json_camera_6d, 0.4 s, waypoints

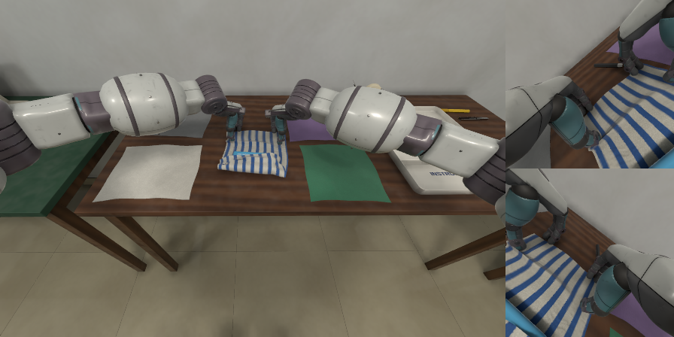R 102 -136 782, -2 64 77, -13 -77 63, 48, tips 21 24 153, 30 92 154, 6 92 154. L -74 -150 802, 1 65 76, -25 74 -63, 51, tips 21 -20 153, 30 -91 155, 5 -92 155. Base. Head 0 49. Camera 1323, 0 -66 -75
{"right": {"position": [0.102, -0.136, 0.782], "rotation": [-0.991, 0.088, -0.097, -0.130, -0.766, 0.629], "gripper": 0.048, "thumb": [0.021, 0.024, 0.153], "index": [0.030, 0.092, 0.154], "middle": [0.006, 0.092, 0.154]}, "left": {"position": [-0.074, -0.150, 0.802], "rotation": [0.967, 0.189, -0.170, -0.255, 0.736, -0.628], "gripper": 0.051, "thumb": [0.021, -0.020, 0.153], "index": [0.030, -0.091, 0.155], "middle": [0.005, -0.092, 0.155]}, "base": [0.000, 0.000, 0.000], "head": [0.003, 0.849]}

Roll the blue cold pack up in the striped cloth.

{"right": {"position": [0.102, -0.131, 0.791], "rotation": [-0.992, 0.084, -0.099, -0.127, -0.776, 0.618], "gripper": 0.051, "thumb": [0.021, 0.022, 0.153], "index": [0.030, 0.094, 0.154], "middle": [0.006, 0.094, 0.154]}, "left": {"position": [-0.074, -0.148, 0.808], "rotation": [0.967, 0.190, -0.171, -0.255, 0.740, -0.622], "gripper": 0.058, "thumb": [0.022, -0.017, 0.153], "index": [0.030, -0.094, 0.155], "middle": [0.005, -0.095, 0.155]}, "base": [0.000, 0.000, 0.001], "head": [0.004, 0.848]}
